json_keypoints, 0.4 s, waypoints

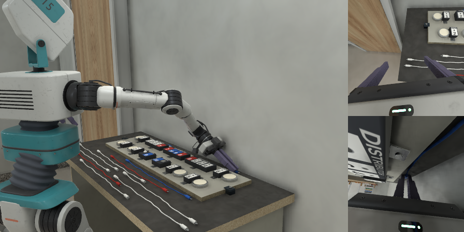R 406 -707 18, -30 -76 -58, 93 -37 0, 11. L 541 258 143, 53 -23 -82, -39 -92 0, 128. Base. Camera -961 -937 554, 92 34 -21, 34 -94 -3
{"right": {"points": [441.9, -615.5, 87.7, 391.3, -700.9, 18.4, 419.8, -712.3, 18.5]}, "left": {"points": [478.1, 285.4, 241.7, 512.0, 190.0, 143.6, 570.2, 326.1, 143.0]}, "base": [0.0, 0.0, 0.000]}

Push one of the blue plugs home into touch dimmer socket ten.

{"right": {"points": [440.7, -616.5, 105.5, 395.2, -702.5, 34.5, 414.0, -710.2, 34.7]}, "left": {"points": [478.0, 285.2, 241.4, 511.9, 189.8, 143.3, 570.1, 325.9, 142.8]}}
